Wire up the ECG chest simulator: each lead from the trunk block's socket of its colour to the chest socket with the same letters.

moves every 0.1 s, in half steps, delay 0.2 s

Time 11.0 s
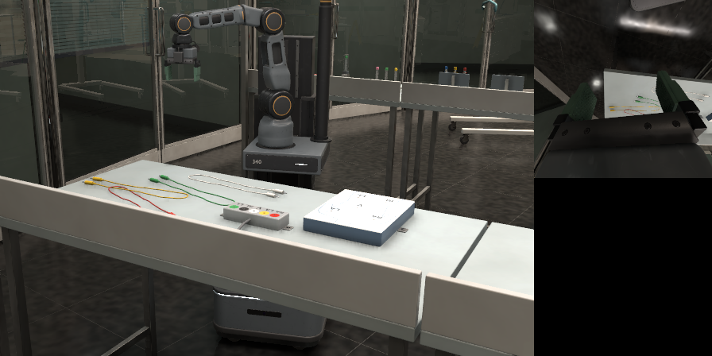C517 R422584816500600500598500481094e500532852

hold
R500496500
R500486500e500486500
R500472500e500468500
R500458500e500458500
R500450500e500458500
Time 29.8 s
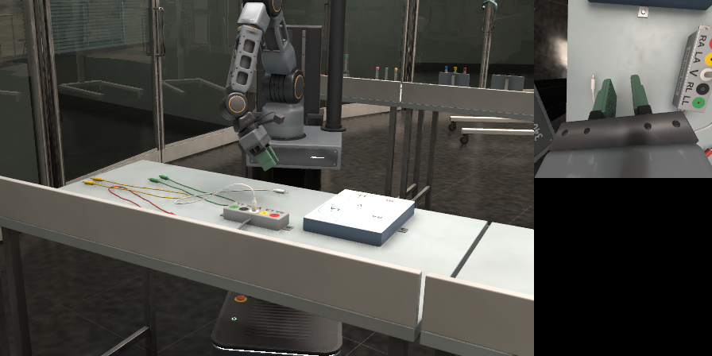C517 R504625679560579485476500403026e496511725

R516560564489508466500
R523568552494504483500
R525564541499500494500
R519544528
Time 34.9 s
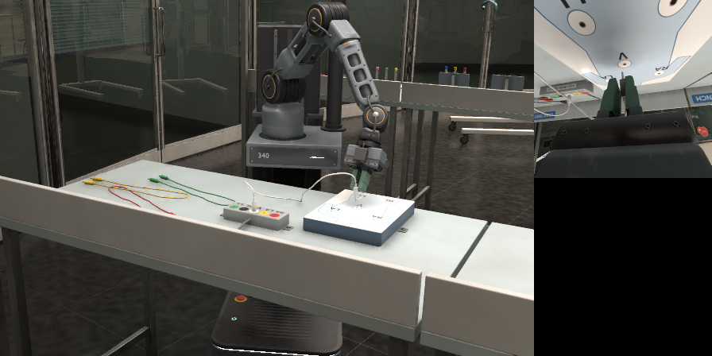C517 R561631644475587457587500451010e542524714

hold
R501502498
R501506498
R501510498
R503510495
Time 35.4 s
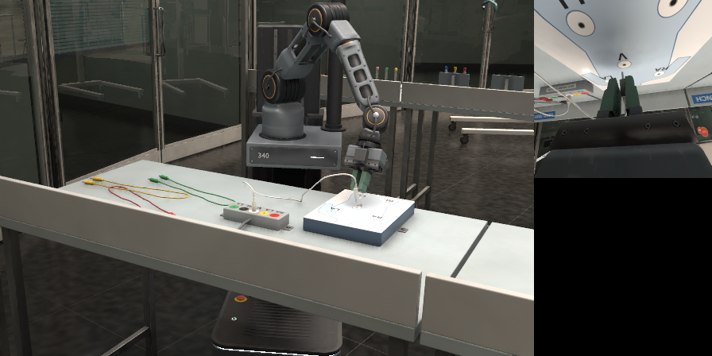C517 R561632644475587457587500451010e543525713

R503510495
R501510498
R502510500
R500510500
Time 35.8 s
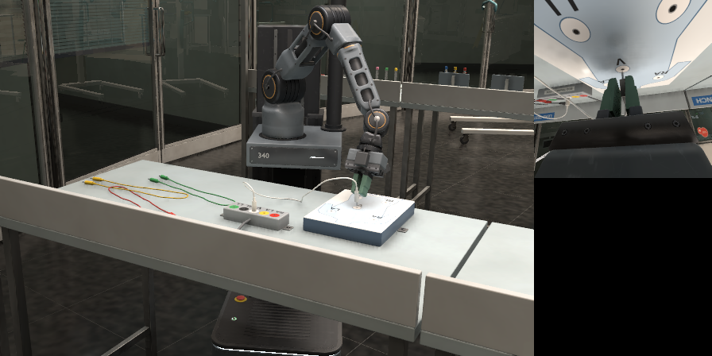C517 R562634643475587457587500451010e543526712

R500512500
hold
R498506500
hold
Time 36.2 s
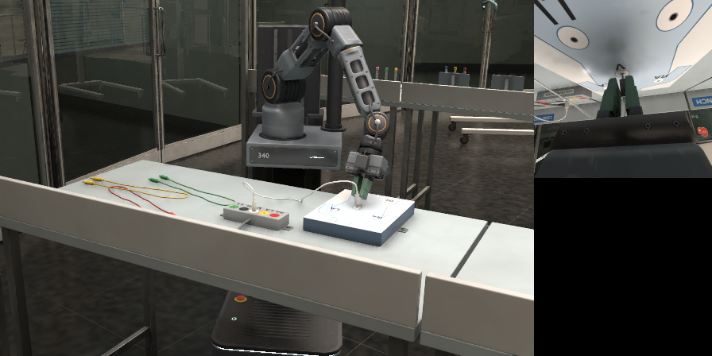C517 R562636643475586456587500451010e544527711

hold
R500506502
hold
R501508504
R501512504
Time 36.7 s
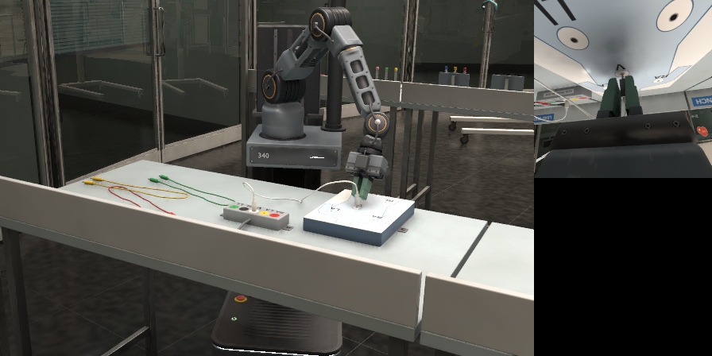C517 R562636643475586456587500451011e544528711

R501518504
R500522502
R499528502
R498530500
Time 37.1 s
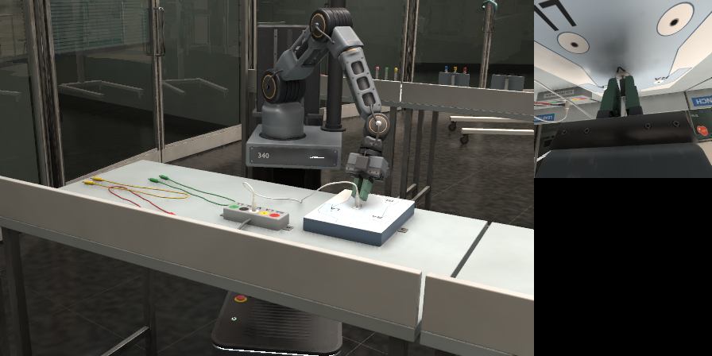C517 R562637644475586455587500451011e545528711

R498530500
R498528500
hold
hold
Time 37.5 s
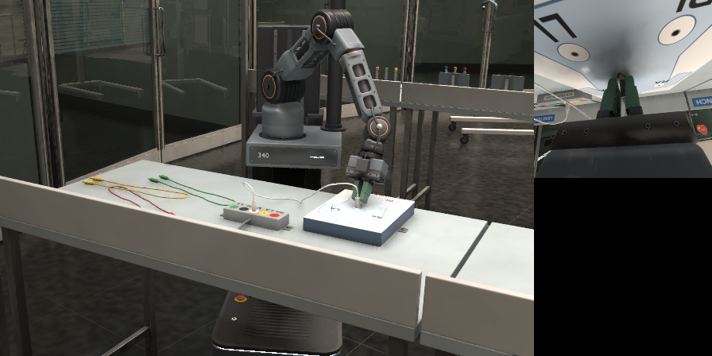C517 R562639644475585454587499451011e546529710

R498516500
R498506500
R498500499
R498494499
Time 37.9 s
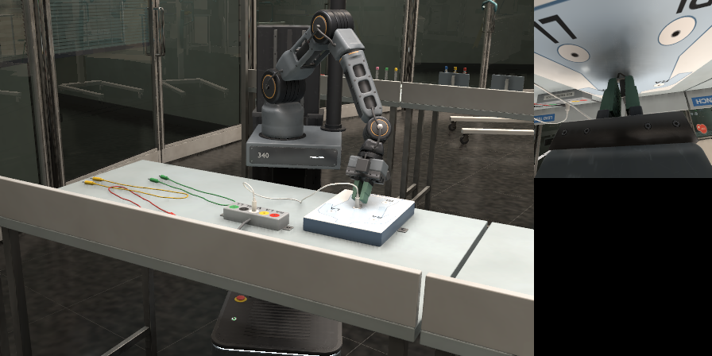C517 R562639644475585455587500451011e546529711

hold
hold
R500500500500500500500
hold
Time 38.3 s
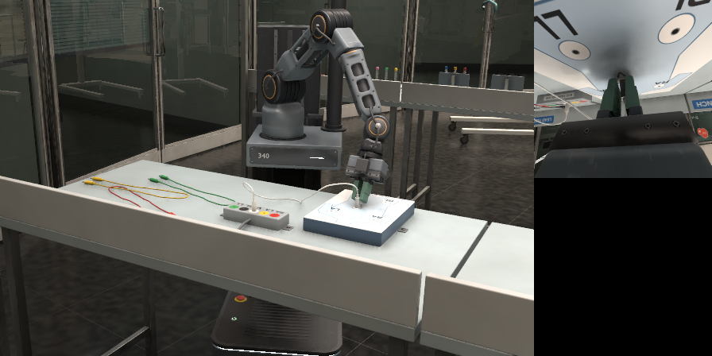C517 R562639644476587457587500451011e545529711

hold
hold
R498500500500500500510
R498500500500500500508
hold
